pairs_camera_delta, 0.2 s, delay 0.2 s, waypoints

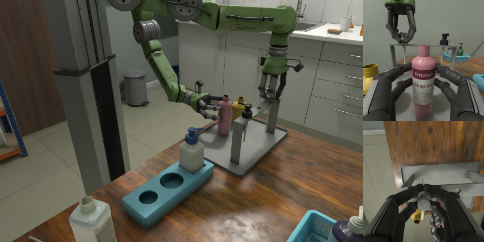R 316 -86 929, 2 88 48, -71 35 -61, 0, tips 19 -7 146, 18 7 146, -18 8 146, -18 -7 146. L 161 -40 998, 73 32 -61, -69 36 -63, 41, tips 19 28 146, 18 -28 146, -18 -28 146, -18 29 146. Base. Camera 558, -2 -87 -48

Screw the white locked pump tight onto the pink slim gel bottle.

R: position x=-1 y=-44 z=-24 rotation rx=-0.1 ry=+0.3 rz=+0.3 thumb thumb_x=-1 thumb_y=+3 thumb_z=-1 index index_x=+0 index_y=-5 index_z=-2 middle middle_x=+0 middle_y=-6 middle_z=-2 ring ring_x=+0 ring_y=+5 ring_z=-2 | L: position x=-1 y=-1 z=+0 rotation rx=+0.1 ry=-0.4 rz=-0.1 grip=-14 thumb thumb_x=+0 thumb_y=-32 thumb_z=-14 index index_x=+0 index_y=+42 index_z=-20 middle middle_x=+0 middle_y=+42 middle_z=-20 ring ring_x=+0 ring_y=-44 ring_z=-22 | base forward=+1 left=+0 turn_left=+0.0
